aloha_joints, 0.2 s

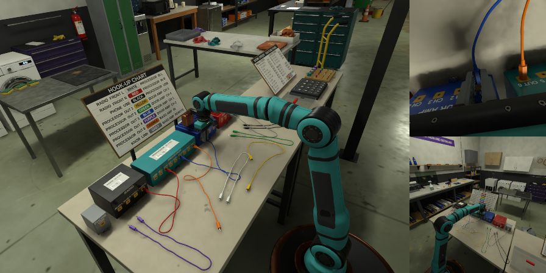R joints 24 12 89 0 79 -6, 716 -292 50, 1 0 -100, 31 95 0, 12. Base. Camera 362 739 815, 27 -78 -57, -96 -29 -5
[0.420, 0.206, 1.549, 0.002, 1.377, -0.101, 0.11, 0.000, 0.000, 0.000]

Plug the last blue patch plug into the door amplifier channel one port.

[0.417, 0.231, 1.518, 0.001, 1.381, -0.099, 0.00, 0.000, 0.000, 0.000]
